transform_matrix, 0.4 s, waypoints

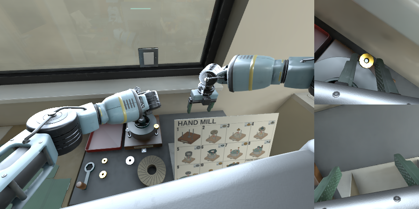R 486 -320 961, -2 -1 -100, -12 -99 1, 97. L 593 -34 920, 58 17 -80, 29 -96 0, 32. Base. Head -12 45. Camera 108 -17 1434, 69 -15 -71, -21 -98 0
right matrix: 0.993 -0.117 -0.015 0.486 -0.117 -0.993 -0.010 -0.320 -0.014 0.011 -1.000 0.961; gripper: 0.097
left matrix: 0.764 0.286 0.578 0.593 0.229 -0.958 0.171 -0.034 0.603 0.002 -0.798 0.920; gripper: 0.032
base: 0.000 0.000 0.000
head: -0.210 0.785

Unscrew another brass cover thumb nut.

right matrix: 0.993 -0.118 -0.015 0.485 -0.118 -0.993 -0.010 -0.319 -0.014 0.012 -1.000 0.963; gripper: 0.096
left matrix: 0.738 -0.390 0.551 0.596 -0.314 -0.921 -0.231 -0.029 0.597 -0.003 -0.802 0.920
base: 0.001 0.000 0.000
head: -0.208 0.785
